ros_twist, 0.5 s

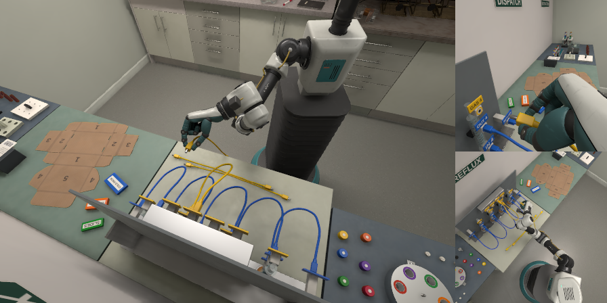R 491 -534 1181, 61 -38 -70, -28 -93 26, 3, tips 17 33 124, 16 59 125, 7 45 63, -10 43 56, -22 42 51. Base. Camera 863 -385 1679, -57 -5 -82, -4 100 -4

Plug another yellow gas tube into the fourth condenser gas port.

twist: {linear: {x: 0.116, y: -0.143, z: -0.130}, angular: {x: 0.46, y: 0.10, z: -0.20}}
gripper: {position: 0.000}
thumb: {thumb_x: 0.003, thumb_y: 0.020, thumb_z: -0.012}
index: {index_x: 0.004, index_y: -0.020, index_z: -0.013}
middle: {middle_x: 0.000, middle_y: 0.000, middle_z: 0.000}
ring: {ring_x: 0.000, ring_y: 0.000, ring_z: 0.000}
little: {little_x: 0.000, little_y: 0.000, little_z: 0.000}
cmd_vel: {linear: {x: 0.000, y: 0.000}, angular: {z: 0.000}}
